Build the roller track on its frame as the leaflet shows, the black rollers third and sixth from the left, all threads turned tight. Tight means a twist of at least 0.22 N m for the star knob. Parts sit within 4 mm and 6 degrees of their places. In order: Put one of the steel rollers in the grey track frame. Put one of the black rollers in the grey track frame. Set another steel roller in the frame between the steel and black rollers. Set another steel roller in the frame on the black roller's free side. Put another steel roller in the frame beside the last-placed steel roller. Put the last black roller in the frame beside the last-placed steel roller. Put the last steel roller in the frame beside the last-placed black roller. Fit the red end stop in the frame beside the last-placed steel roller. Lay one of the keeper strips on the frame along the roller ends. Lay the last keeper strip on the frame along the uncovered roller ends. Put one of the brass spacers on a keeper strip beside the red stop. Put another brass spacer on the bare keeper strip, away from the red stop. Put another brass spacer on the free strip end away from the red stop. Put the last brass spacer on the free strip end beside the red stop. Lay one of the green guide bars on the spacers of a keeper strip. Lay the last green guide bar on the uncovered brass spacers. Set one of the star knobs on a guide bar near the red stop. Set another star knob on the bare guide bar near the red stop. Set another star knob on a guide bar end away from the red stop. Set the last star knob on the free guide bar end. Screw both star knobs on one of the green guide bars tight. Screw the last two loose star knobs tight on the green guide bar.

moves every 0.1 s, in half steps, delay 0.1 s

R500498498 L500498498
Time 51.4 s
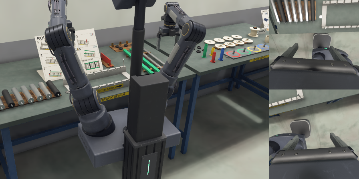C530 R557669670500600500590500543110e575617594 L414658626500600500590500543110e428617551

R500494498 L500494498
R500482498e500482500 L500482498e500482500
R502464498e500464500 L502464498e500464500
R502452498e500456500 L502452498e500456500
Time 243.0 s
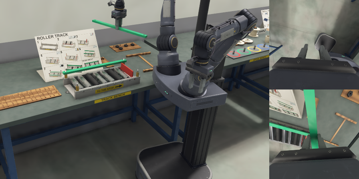C530 R481674757500600500552500585023e557600748 L577668547500600500432500574043e634603600

R483494393500464500500
R485500392498464500500
R485506394498466500500
R487512394500466500500
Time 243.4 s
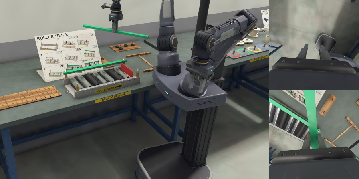C530 R478673736500600500530500595023e554599745 L577668547500600500432500574043e634603600

R489518396500464500500
R489526398498464500500
R491538400498464500500e466492435
R493546406498464502500
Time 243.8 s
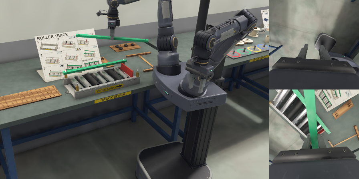C530 R474679710500600500500500600023e544596730 L577668547500600500432500574043e634603600

R494556414498464502500
R498570422500466500500
R500580430500468500500
R502586434498468500500
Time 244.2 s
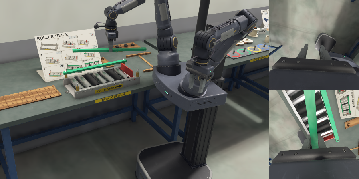C530 R473693691500600500473500596023e536598716 L577668546500600500432500574043e634603600

R502586442498470502500
R504586444500472502500
R503570456500478500500
R501550468498484500500
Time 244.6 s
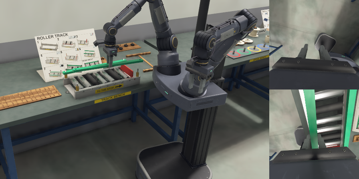C530 R474712677500600501452500588023e526603703 L577668546500600500432500574043e634603600

R500526484
R502506498500498500500
R502498504
hold
